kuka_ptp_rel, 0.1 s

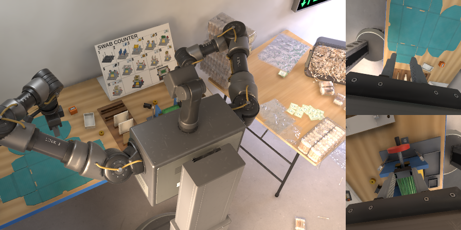R joints 101 34 -117 119 -67 -2 82, 448 -239 123, 0 0 -100, -100 -1 0, 39. L joints 138 53 -126 127 -78 25 66, 410 370 312, 0 0 -100, 100 -3 0, 32. Torso joints 745. Base. Camera -602 486 1557, 54 -35 -77, -49 -87 5

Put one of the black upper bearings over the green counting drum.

R: PTP_REL {A1 -0.46, A2 0.01, A3 -0.11, A4 -0.22, A5 0.16, A6 -0.43, A7 -0.23}
R: GRIP(0.0)
